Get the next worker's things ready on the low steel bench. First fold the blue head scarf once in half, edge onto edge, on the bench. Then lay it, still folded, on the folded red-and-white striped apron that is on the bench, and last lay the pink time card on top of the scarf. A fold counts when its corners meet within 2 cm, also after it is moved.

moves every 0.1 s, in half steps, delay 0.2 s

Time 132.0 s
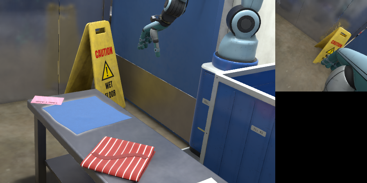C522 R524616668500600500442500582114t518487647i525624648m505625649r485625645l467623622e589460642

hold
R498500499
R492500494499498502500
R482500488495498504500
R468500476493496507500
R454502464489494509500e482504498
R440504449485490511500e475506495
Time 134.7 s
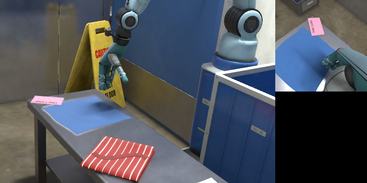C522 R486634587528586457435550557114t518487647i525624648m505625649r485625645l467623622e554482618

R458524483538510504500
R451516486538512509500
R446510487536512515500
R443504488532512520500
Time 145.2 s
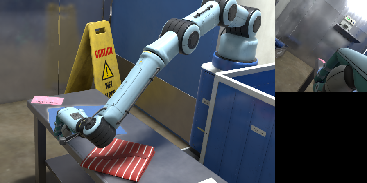C522 R445660529466582546452442566000t519544649i525560650m505562650r485562645l467562630e542570552

R499480519481526492500t499509498m500498499
R497472529471538485500t499510497i499494498m500498499
R497468537465546483500m500497499
R498468535465546481500
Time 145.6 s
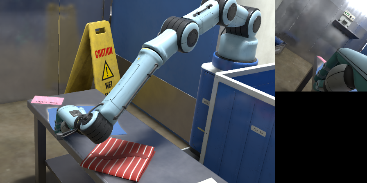C522 R445659530471585544456447573000t520546650i526562650m505559650r485558645l468560630e541568552

R497470529470540484500
R498478518479528488500
hold
hold
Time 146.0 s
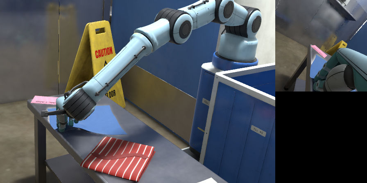C522 R446654535489594532473467590000t519546650i525561650m505558650r485558645l468560630e535562558

hold
hold
hold
hold
R502500501r500501500
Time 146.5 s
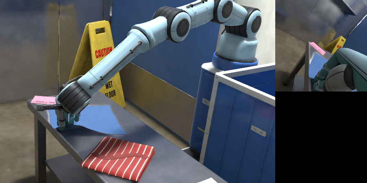C522 R446654535492595530475469592000t519546650i525561650m505558650r485558645l468560630e534562558

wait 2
Rr500503501
hold
Rr500503501
Rr500503501
Rr500503501
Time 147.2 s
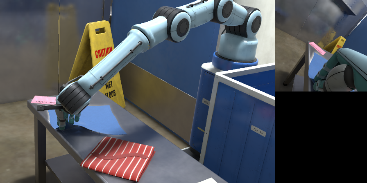C522 R446654535492595530475469592000t519546650i525561650m505558650r485562646l468560630e534561558

Rr500503501
Rr500503501
Rr500503501
Rr500503501
Rr500503501
Rr500503501
R502498508493506500500r500503501
R505496525481516499500r500503501
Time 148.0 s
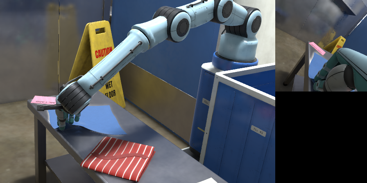C522 R446654535492595530475469592000t519546650i525561650m505558650r485568648l468560630e534561558

R510492546467526499500r500503501
R514488561454536500500r500503501
R519488568447544500500r500503501
R520488574442548499500r500503501
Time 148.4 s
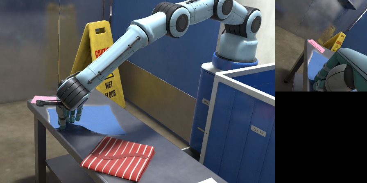C522 R447654539494598520483479596000t519546649i525562650m505558650r485572650l468560630e532552564

R520490577442548499500r500503501
R520490581441546501500r500503501
R517492585442542504500r501503501
R515492588442536507500r501503501
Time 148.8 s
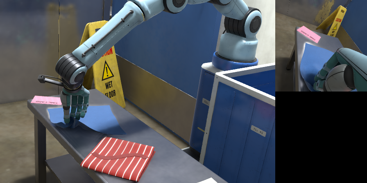C522 R449653548495600495504505600000t519547649i525562650m505558650r485575651l468560630e530537574

R511496590446530509500r501503501
R508496591449526511500r501503501
R503500587452522513500r501503500
R498500584457518514500
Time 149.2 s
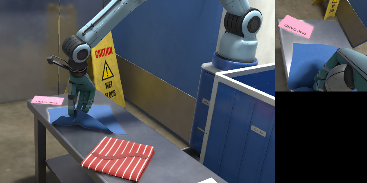C522 R451652560488593466524536590000t519547649i525562650m505558650r486579652l468560630e531521592

R488500574462512513500r500502500
R475498565469506510500r500503500
R464498556474500509500
R459498552480494508500r500503500
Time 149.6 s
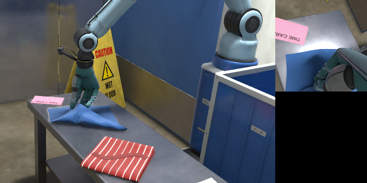C522 R451651572477581445530559575000t519547649i525562650m505558650r487582652l468560630e533512607

R458498544483492508500r500503500
R456498536484490506500r500503500
R455498527484488506500r500503500
R451498522487488505500r500503500
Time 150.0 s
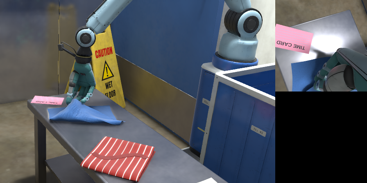C522 R444651580475571434525570566000t519547649i525562650m505558650r487586652l468560630e530513617

R460498516489490505500r500503500
R473500511r500503500
Rr499503500
Rr499503500
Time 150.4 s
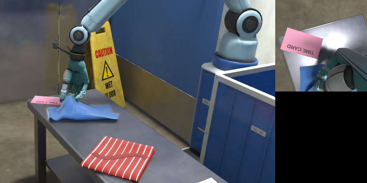C522 R438650583477566428520575563000t519547649i525562650m505558650r487590652l468560630e527516620

Rr500503500
Rr500503500
Rr500503500
Rr500503500
Rr500503500
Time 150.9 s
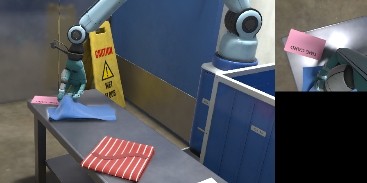C522 R436650584477565427519576562000t519547649i525562650m505558650r486596652l468560630e527517621

R500500500501498503500r500503500
R501502498507498512500r500503500
R504504498511498520500r500503500
R504506498514498526500r500503500
R502506497513498521500
R495510497512498503500r500502500
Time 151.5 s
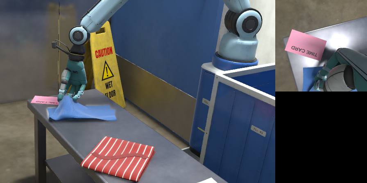C522 R436651584474566429513575565000t519547649i525562650m505558650r486600652l468560630e529515620

R486508495511498483500
R482510495510500471500r500502500
R482512495510500464500
R482514495512500462500
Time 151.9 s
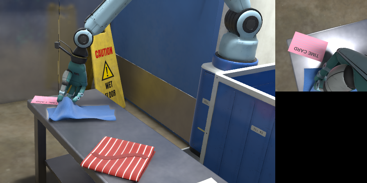C522 R435652583474570433511571570000t519547649i525562650m505558650r486599652l468560630e527517617

R482516495510500461500
R482516495510500461500
R482516495509500462500
R483516496509500462500
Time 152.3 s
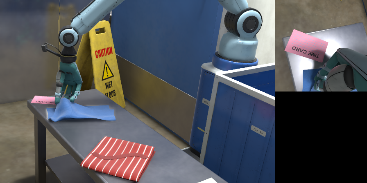C522 R433654583487577437524564573000t519547649i525562650m505558650r486598652l468560630e521523616

R486516495508500467500
Rr499503500
hold
hold
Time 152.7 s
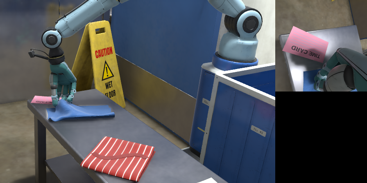C522 R431656582505581442537553577000t519547649i525562650m505558650r486598652l468560630e511538613

Rr500503500
Rr501503500
Rt499504499i500497499m500499499r500513497
R500498500498500503500t499508497i500495498m500498498r499522492
R497494501496500509500m500498499r499518493
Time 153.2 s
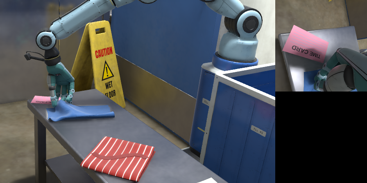C522 R431656582507582443538551577000t519547649i525562650m505558650r486598652l468560630e511539613

R494492501493500514500r499509495
R492494502491500516500r500499498
R490496500492500519500r500494500
R490496500492500519500r500491500
